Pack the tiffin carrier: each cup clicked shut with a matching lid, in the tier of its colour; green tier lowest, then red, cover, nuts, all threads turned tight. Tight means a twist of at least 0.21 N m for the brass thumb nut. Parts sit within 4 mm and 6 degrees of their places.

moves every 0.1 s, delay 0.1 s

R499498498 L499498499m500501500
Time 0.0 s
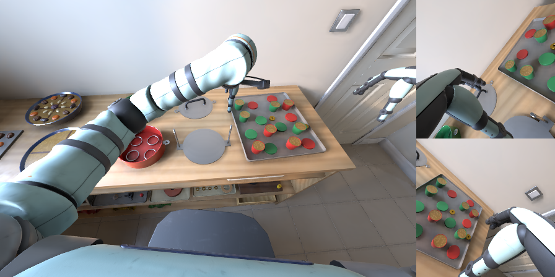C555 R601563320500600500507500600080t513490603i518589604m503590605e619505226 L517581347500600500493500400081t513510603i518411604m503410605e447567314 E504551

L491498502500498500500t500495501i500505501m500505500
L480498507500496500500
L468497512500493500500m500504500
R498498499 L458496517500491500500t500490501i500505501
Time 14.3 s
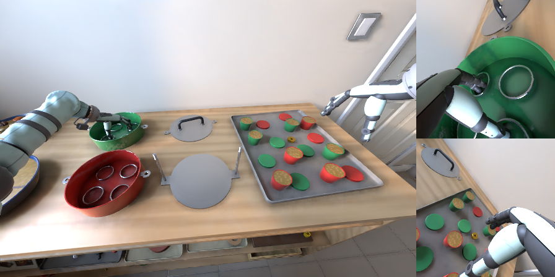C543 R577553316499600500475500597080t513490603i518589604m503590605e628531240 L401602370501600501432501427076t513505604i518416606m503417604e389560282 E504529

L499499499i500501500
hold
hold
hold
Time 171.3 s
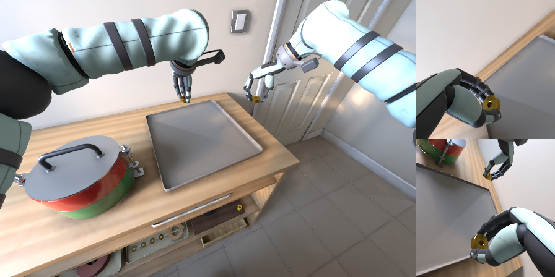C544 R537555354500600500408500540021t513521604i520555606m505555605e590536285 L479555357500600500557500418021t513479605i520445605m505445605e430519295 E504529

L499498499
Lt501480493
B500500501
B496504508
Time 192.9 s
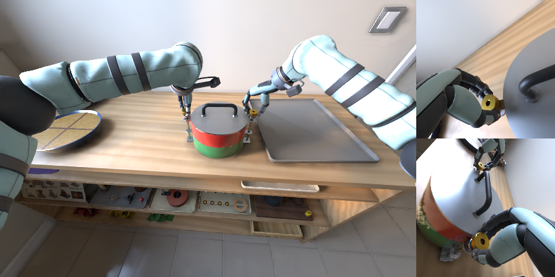C544 R537570354501600500424501565021t511523604i520557605m505557604e596547283 L479569357500600500530500405023t513477604i519442605m505442606e421530296 E504529

R499498498501553500500 L500498498500555500500
R499497498500553500500 L500498498500554500500
R500498498500553500500 L500498498500554500500
R500498498500553500500 L500498498500555500500
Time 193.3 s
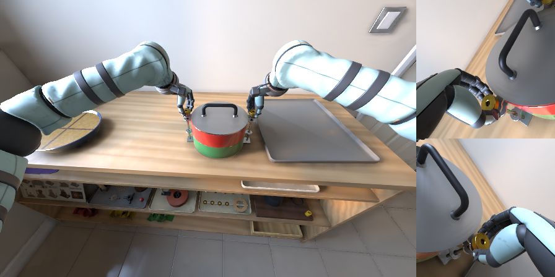C544 R537570353500600499493501600021t510523604i520557605m505557604e596538282 L479570357499600500451500413022t513477604i519442605m504442605e409542294 E504529

R500497498500553499500 L500498498500555500500
R500498498500554499500 L501498498500555500500
R500497498500552499500 L501497498500553500500
R500497498500544499500 L501497498500545500500
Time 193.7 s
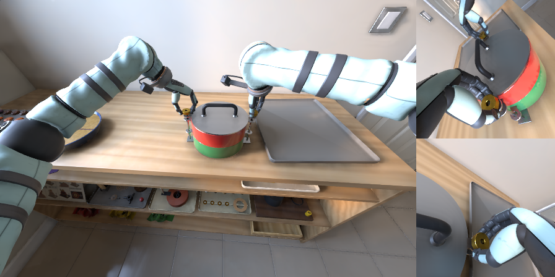C544 R537570353499600500567501574021t511523604i520557605m505556604e580527287 L479570357500600500403500477022t513477604i519442605m504443605e416548297 E504529

R500497498500535499500t506517495m500494498 L501497497501535500500
R500497498500520499500 L501497496501520501500
L501497496501507502500
hold
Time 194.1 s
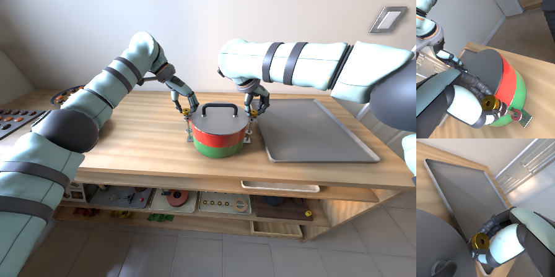C544 R537570353500600501595500532021t511523604i520557605m505556604e565522288 L479570357502600500404502528022t514478604i519443605m504443605e432545301 E504529

Lt500484496m501507498
Rt504513497i499492499m500495499 L501497497t500488497i500505499m501505499
R500497498499496500500t501504499i500497499m500498499 L501498497500496501500t500496499i500502499m500502499
R500498498499490500500t500499500i500500499m500501500 L500498498500490501500t501500500i500499500m499500500
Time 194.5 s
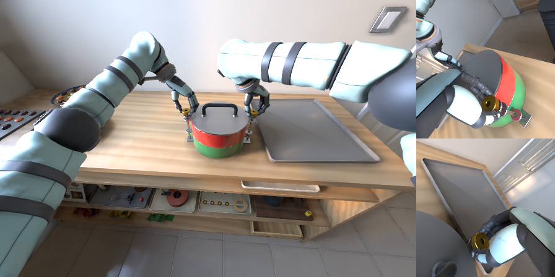C544 R537570353500600501595500531021t512523604i520557605m505556604e564522288 L479570357501600500404501530023t513478604i519443605m505443605e433545301 E504529

R500498498500479500500t500499500i500501500 L500498498500479501500t501501500i500498500m499498500
R500498498500468500500t500498500i500501500m500502500 L500498498500467501500t501501500i500497501m500498500
R500498498499457500500t500498500i500502500m500502500 L500498498500457501500t501501499i500497500m500497499
R501498499499450501500t500498500m500502500 L500499498501450500500i500499500m500498500
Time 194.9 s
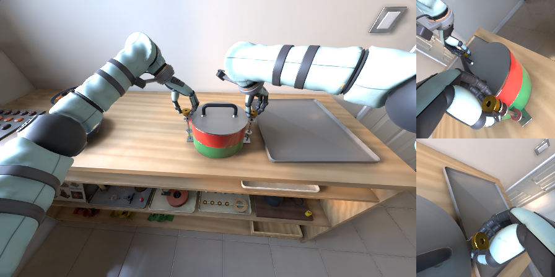C544 R537570353500600500581500558025t512521604i520559605m505558604e573524288 L479570357500600500400500499027t513481604i520441605m504442605e422548299 E504529

R501498499500448501500 L500499498501447500500t500501500i500499500
R501499499501447500500 L501499499500446499500m501499500
R501499500500447500500t500498500 L501498499500446499500t500501501m501499500
R501499500500447500500 L501498499500446500500t500501501i500499500
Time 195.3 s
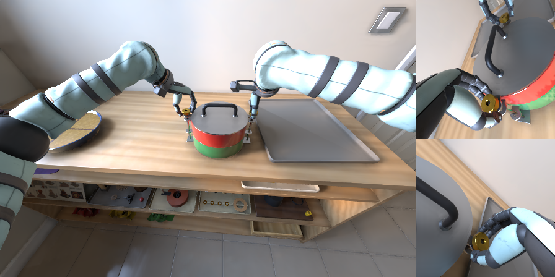C544 R537570353500600500517500599029t512519604i520561605m505560605e592535284 L479570357499600500430499429030t513482604i520439605m504439605e409544294 E504529

R501499500500447501500t500499500 L501498500500446500500
R501499500499447501500 L501498500500445500500
R500499500499447500500t501499500m500501500 L500498500500445500500
R499499499500447500500i500501500 L499498499501445500500
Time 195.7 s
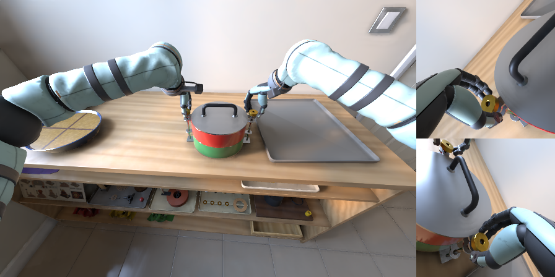C544 R537569354500600500441501581030t512518604i520561605m505560605e598545282 L479570357500600499504499400031t513483605i520438605m505439605e416533296 E504529

R499499499500447500500 L499498499500445501500
R499499499500448500500t500500501m500501501 L499497499500447501500
R498499498501455501500 L500496498500455501500
R498498497501466500500 L500497498500465501500
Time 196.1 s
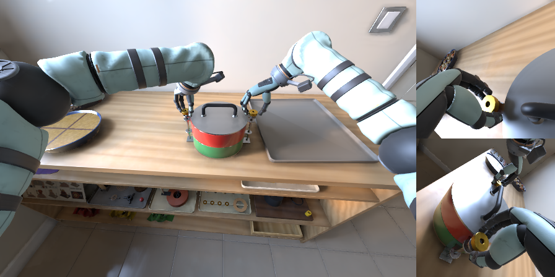C544 R537570354500600499401500515032t512517604i520562605m505562605e585547289 L479570358501600500576500434032t513483605i520438605m505439605e435523297 E504529

R498498497501481499500 L500497498500480500500
hold
hold
R500498497500500499500
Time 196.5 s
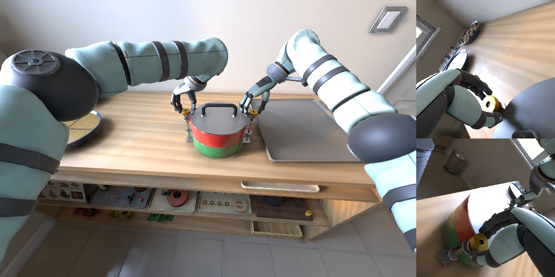C544 R536570354499600500402499482032t512517605i520562605m505562606e574544292 L479569357500600500593500463032t513483605i520438605m505439605e447521296 E504529

hold
R500499498
hold
R499498497500501500500t500504500i500498501m500497500 Lt500496500i500502500m500502500
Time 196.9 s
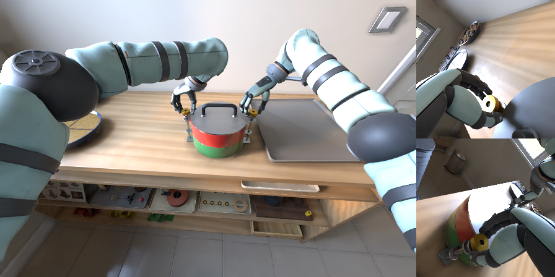C544 R537570354500600500402500482032t512517605i520562605m505562606e573544292 L479569357500600500593500463032t513483605i520438605m505439605e447521296 E504529

R499498497500504500500t500506500i500496501m500494500 L499498497500504500500t500494500i500505500m500504500
R500498498500509500500i500495500 L499498497500509500500m500504500
R500498498500521500500t500504499i500499499m500499499 L500498497500520500500t500499500i501500500m500499500
R500498498500533500500t501509497i499497498m500498498 L499499498500532500500t500493498i500503499m500502499
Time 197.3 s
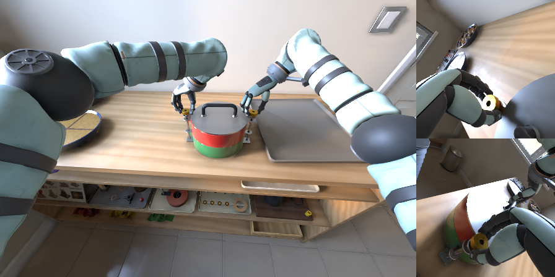C544 R537569354500600500401500489025t512520605i520558606m505558606e576545291 L479569357500600500590500457025t513479605i520441605m505441605e444521296 E504529

R500498498500543500500t502516495i499494498m500495497 L499499498500543500500t500486496i499506498m500506498
R499498498500550500500t503518494i499492498m500494497e533506485 L499498498500550499500t501482494i499508498m500508497
R498498497501553500500t504516495m500494498 L498498498500553499500
R498498497501553501500t504516495i499491498m500493498 L498498498500553499500t500484495i499508498m500509497
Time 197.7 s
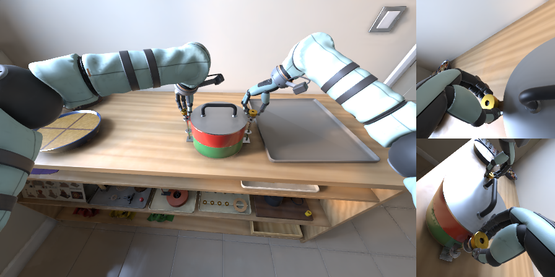C544 R537570354501600500413501549021t511524604i520558605m505556604e593549285 L479570357500600499549500413021t514476604i520442605m505441605e426527297 E504529

R498498498500553501500 L499498498500553499500i499508498
R498498498500553500500t505517495 L499498499500553499500
R498498498500554500500 L499498499500553499500
R498497498500554500500 L499498499500554499500
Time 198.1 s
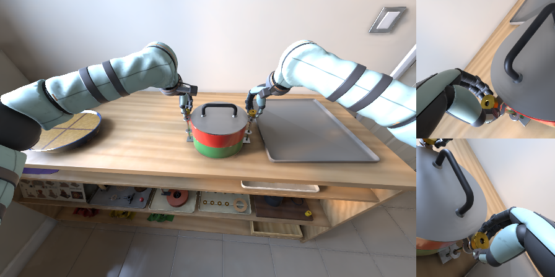C544 R537570354500600500475500597020t510523604i520557605m506556604e597541282 L479570357500600499471499404021t514476604i520443605m505442604e410538294 E504529

R498498498500554500500 L499498499500554500500
R498498499500554499500 L499497499501553500500
R499497499500554499500 L500497499500554499500
R499497499500553499500 L500498498500553499500
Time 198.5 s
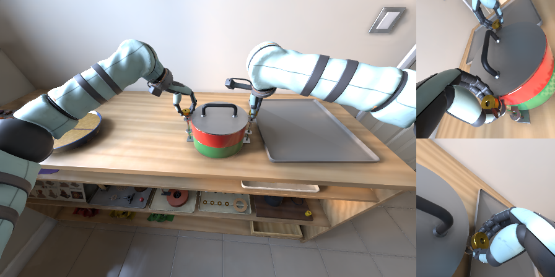C544 R537570353499600500553501585020t510524604i520557605m506556604e584530287 L479570357499600500411499454021t514476604i520444605m505442604e411547296 E504529

R499497499500545499500t507517495 L501498498500545500500
R499497499500535499500 L502497498500535501500
R500497499500520499500 L502497497501520501500
hold
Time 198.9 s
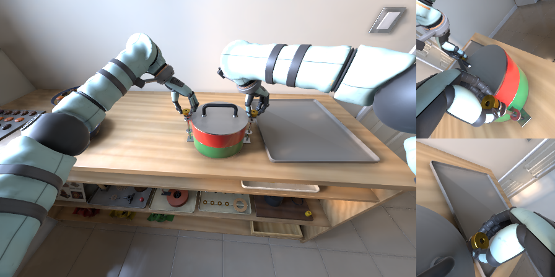C544 R537570353500600501594500533020t511523604i520557605m506556604e566522289 L479570357501600500402501519021t514476604i520444605m505442605e428546300 E504529

L501497497500501501500t499483494
hold
hold
R500497499499496500500t505513496i499494498m499495498 L501498498500496500500t500487496i499505499m500506498
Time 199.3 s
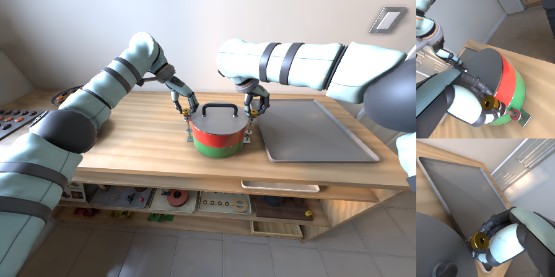C544 R537570353500600501596500528020t511523604i520557605m506556604e563522289 L479570357500600500403500525021t513477604i520444605m505442605e430545301 E504529

R500498499499490500500t502504499i500498499m500498499 L501498499500490500500t500495499i500501500m500502500
R500498499499479500500t500499500i500501500m500501500 L501498499500479501500t501500500i500499500m500499500
R500498499499467500500t499499500i500501500 L501498499500468501500t500501500i500499500m500499500
R500498500500456500500t499498500i500501500m500502500 L500498499500457500500t500501500i500498500m500498500
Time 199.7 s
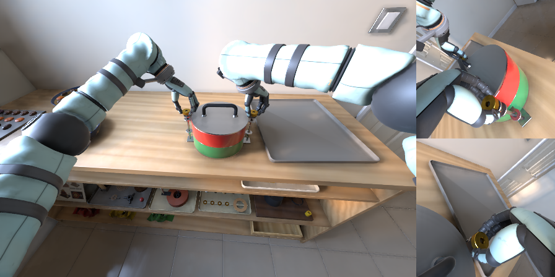C544 R537570353500600500590500543023t512522604i521559605m505557604e568523289 L479570357500600500400500508023t513478604i520443605m505441605e425547300 E504529

R500498500500450501500t500498500i500502500m500502500 L500499499500450500500t500502500i500497500m500498500
R501498499500447500500t500497500i500502500m501503500 L501499499500448500500m500497500
R501498499500446500500t500498500 L501498498500448499500t501502500m500499500
R501498499500446500500i500499500m500501500 L501498498501447499500i500501500m500501500
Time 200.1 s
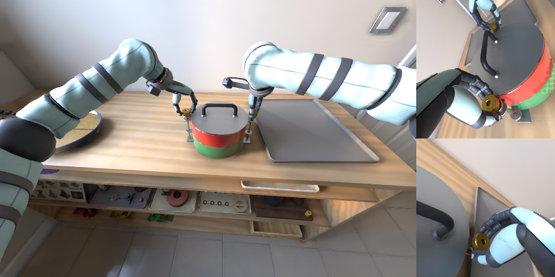C544 R537570354500600500539500592028t511520604i521561605m505560604e587532286 L479570357499600500419499441029t513481605i520440605m505439605e410546295 E504529

R502498499500446501500t501498500i500499500 L500498499500446500500t500502500i499500500m500501500
R501499500500446501500 L500498500500446500500
R501499500500447500500i500501500 L501498500500446500500i500499500
R500499500500447500500m500500501 L500498500500447500500
